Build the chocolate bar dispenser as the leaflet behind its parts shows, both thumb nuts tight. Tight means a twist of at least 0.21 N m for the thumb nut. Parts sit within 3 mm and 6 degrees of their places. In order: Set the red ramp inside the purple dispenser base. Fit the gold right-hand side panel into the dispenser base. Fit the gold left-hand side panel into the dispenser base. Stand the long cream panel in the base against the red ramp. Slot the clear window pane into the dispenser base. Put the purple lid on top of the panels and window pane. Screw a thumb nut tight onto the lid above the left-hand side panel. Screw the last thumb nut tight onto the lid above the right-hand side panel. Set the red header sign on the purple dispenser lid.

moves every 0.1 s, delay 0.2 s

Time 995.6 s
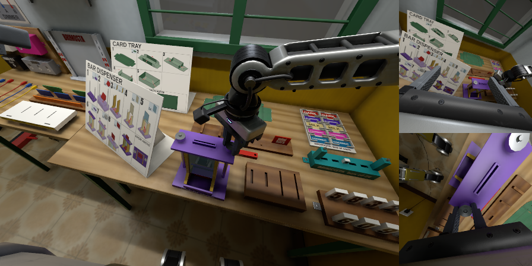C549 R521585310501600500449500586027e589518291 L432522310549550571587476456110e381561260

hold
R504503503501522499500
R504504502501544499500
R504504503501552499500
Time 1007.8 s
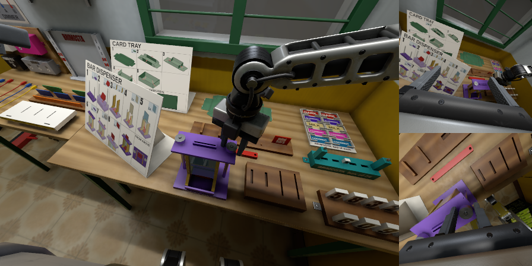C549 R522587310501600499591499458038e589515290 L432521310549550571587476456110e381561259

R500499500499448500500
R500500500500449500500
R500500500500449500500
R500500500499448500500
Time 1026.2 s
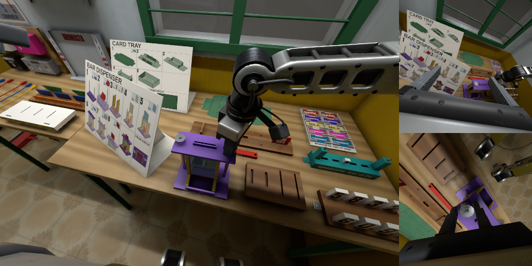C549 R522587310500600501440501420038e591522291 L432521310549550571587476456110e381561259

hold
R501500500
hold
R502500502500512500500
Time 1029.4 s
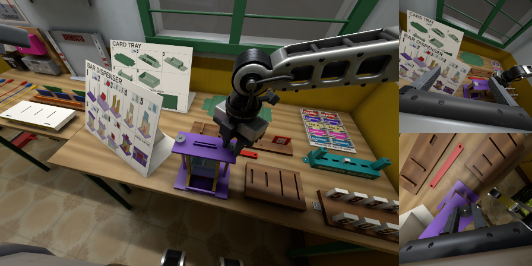C549 R521587309500600499559499419027e589514291 L432521310549550571587476456110e381561259

R502500502501521499500
hold
hold
R502500502501506499500
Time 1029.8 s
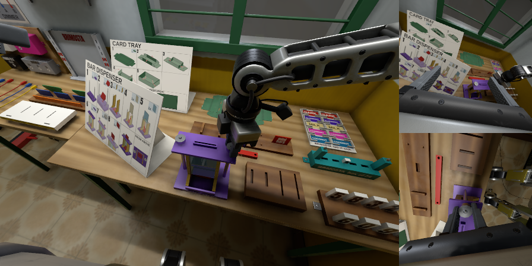C549 R521587309500600499515499401027e588513290 L432521310549550571587476456110e381561259

R502500503501511499500
R502500502501509500500
hold
hold
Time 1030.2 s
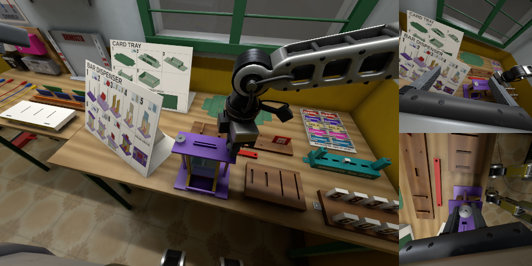C549 R521587310500600500506500400027e588513290 L432521310549550571587476456110e381561259

R502500502500506499500
R502500502500511499500
R502500502501508499500
hold
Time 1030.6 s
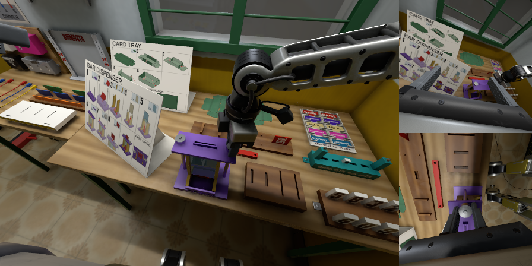C549 R521587310500600500497500400027e588512290 L432521310549550571587476456110e381561259

hold
R500500500500500500500
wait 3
R500500500500500500511
hold
hold
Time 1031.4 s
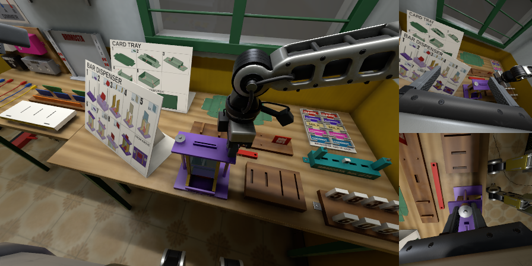C549 R521587309500600500495500400027e588512290 L432521310549550571587476456110e381561259

hold
R500500500500499500500
R501500501500486500500
R502500502500469500500
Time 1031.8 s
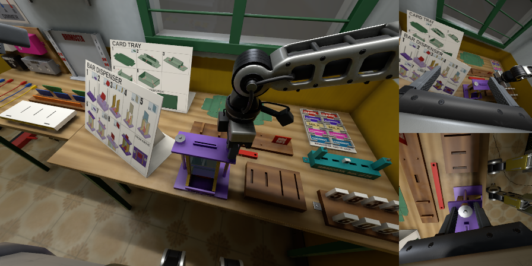C549 R521587309500600500496500400038e588512290 L432521310549550571587476456110e381561259

R501500502500459500500
R500500500500457500500
R500500500500456500500
R500500500499457499500
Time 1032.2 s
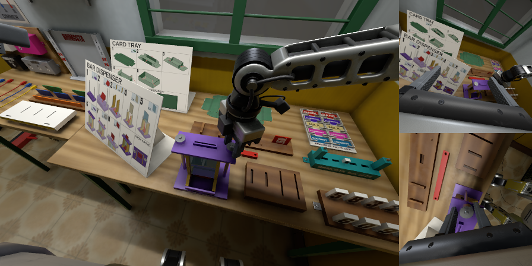C549 R522587310500600500549500413038e589514290 L432521310549550571587476456110e381561259

R500500500499472499500
R500500500500489500500
hold
hold
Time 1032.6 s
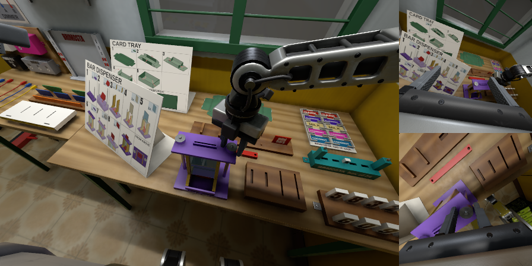C549 R522587310501600499580498440038e588516291 L432521310549550571587476456110e381561259

R500500500500500500462
hold
hold
hold
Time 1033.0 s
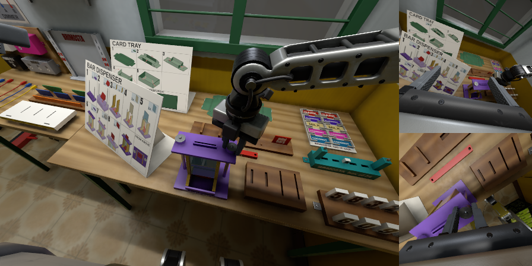C549 R522587310501600499581499441029e589516291 L432521310549550571587476456110e381561259

R499500500500502500500
R499500500500518500500e500494499
R499500500501538500500
R499500500501549500500
R499500501501551501500
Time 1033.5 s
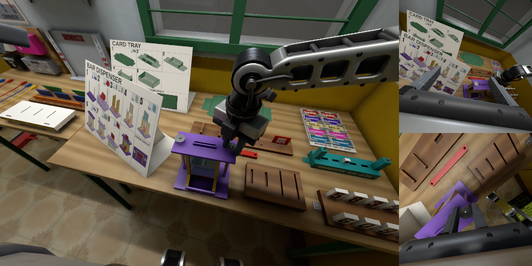C549 R522587310501600499568499426029e588515291 L432521310549550571587476456110e381561259

R499500501500535501500
R499500502500514500500
hold
hold
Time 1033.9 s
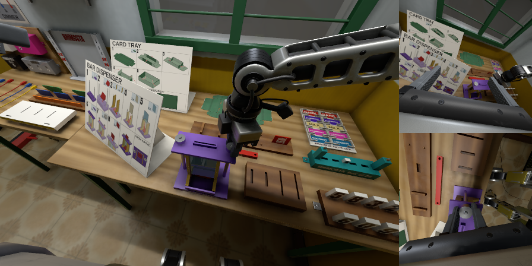C549 R522587310500600499515499401027e588513290 L432521310549550571587476456110e381561259

R500500500500500500500
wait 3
R500500501500500500511
hold
hold
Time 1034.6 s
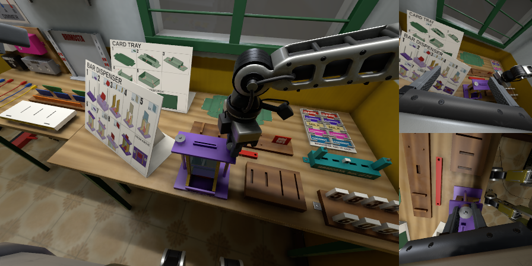C549 R522587309500600499515499401027e588513290 L432521310549550571587476456110e381561259

hold
R500500499500495500500
R499500500500476500500
R499500501500458500500
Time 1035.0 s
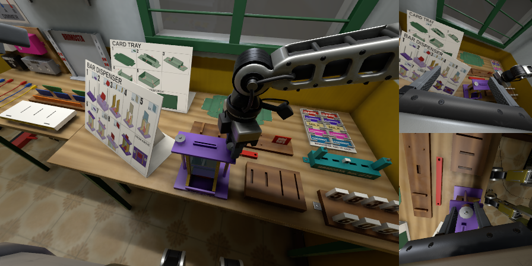C549 R522587310500600499518499402038e588513290 L432521310549550571587476456110e381561259

R499501501499450500500
R500500500499453500500
R500501499500472500500
R500501500500491500500
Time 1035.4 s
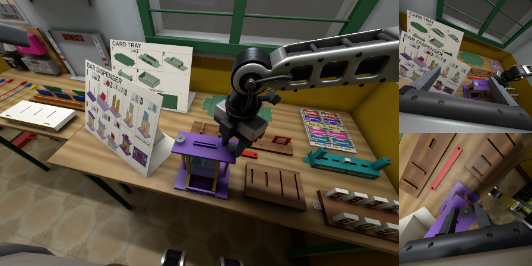C549 R522587310501600499575499434038e588515291 L432521310549550571587476456110e381561259

hold
hold
R500500500500500500462
hold
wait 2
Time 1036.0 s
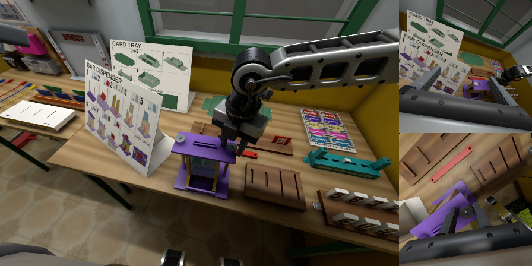C549 R522587310501600499580499441038e589516291 L432521310549550571587476456110e381561259

hold
hold
R500501500500505500500
R499501500500524500500
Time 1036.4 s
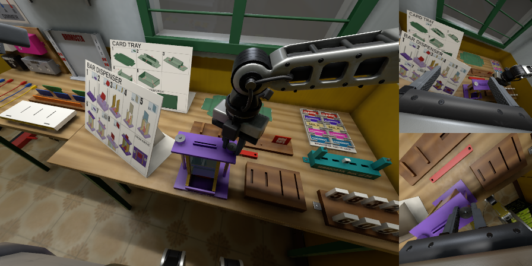C549 R522587310501600499580499441027e589516291 L432521310549550571587476456110e381561259

R499501500501543500500e500494499
R499501501501551500500
R499501501501547500500
R499501501501528501500
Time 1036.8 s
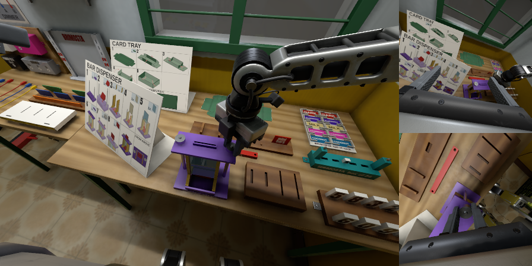C549 R522587310501600499539499408027e588514291 L432521310549550571587476456110e381561259

R499501502501510501500
hold
hold
R500500500500500500500
